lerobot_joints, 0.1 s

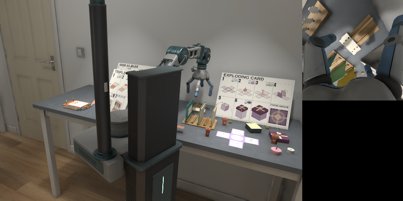R joints 102 -16 45 53 -1 81 70, 58 -662 134, 0 0 -100, -92 -40 0, 126, tips 0 -72 158, 124 0 138, 0 72 158, -124 0 138. Torso joints 583. Base. Camera -678 553 557, 66 -68 -33, -71 -70 3
{"j1.pos": 102.0, "j2.pos": -15.7, "j3.pos": 45.4, "j4.pos": 53.4, "j5.pos": -0.5, "j6.pos": 81.1, "j7.pos": 70.5, "grip.pos": 78, "thumb_x.pos": 0.0, "thumb_y.pos": -72.4, "thumb_z.pos": 157.8, "index_x.pos": 124.4, "index_y.pos": 0.0, "index_z.pos": 137.8, "middle_x.pos": 0.0, "middle_y.pos": 72.3, "middle_z.pos": 158.0, "ring_x.pos": -123.9, "ring_y.pos": 0.0, "ring_z.pos": 138.2, "t1.pos": 583.5, "forward.pos": 0.0, "left.pos": 0.0, "turn_left.pos": 0.0}

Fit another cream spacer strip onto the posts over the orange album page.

{"j1.pos": 102.0, "j2.pos": -15.5, "j3.pos": 46.0, "j4.pos": 53.4, "j5.pos": -0.5, "j6.pos": 80.5, "j7.pos": 70.3, "grip.pos": 79, "thumb_x.pos": 0.0, "thumb_y.pos": -72.6, "thumb_z.pos": 157.8, "index_x.pos": 124.5, "index_y.pos": 0.0, "index_z.pos": 137.5, "middle_x.pos": 0.0, "middle_y.pos": 72.6, "middle_z.pos": 157.9, "ring_x.pos": -123.9, "ring_y.pos": 0.0, "ring_z.pos": 138.1, "t1.pos": 583.5, "forward.pos": 0.0, "left.pos": 0.0, "turn_left.pos": 0.0}
